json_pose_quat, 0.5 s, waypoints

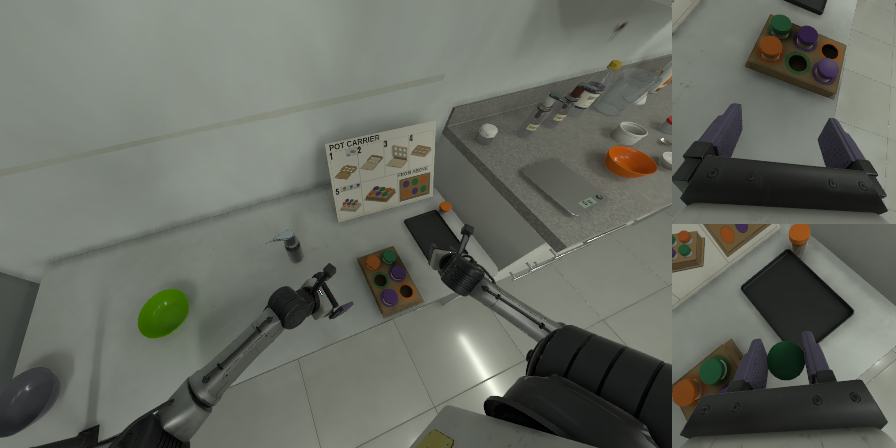R 268 -498 116, 48 -54 -70, -75 -67 0, 43. L 370 -164 110, -8 -76 -64, -99 10 0, 94. Base. Camera 215 -42 789, 42 -32 -85, -61 -79 0
{"right": {"position": [0.268, -0.498, 0.116], "rotation": [0.162, 0.841, -0.376, 0.355], "gripper": 0.043}, "left": {"position": [0.370, -0.164, 0.110], "rotation": [0.314, 0.608, -0.672, 0.282], "gripper": 0.094}, "base": [0.000, 0.000, 0.000]}

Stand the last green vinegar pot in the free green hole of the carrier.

{"right": {"position": [0.331, -0.331, 0.111], "rotation": [0.097, 0.893, -0.226, 0.376], "gripper": 0.037}}
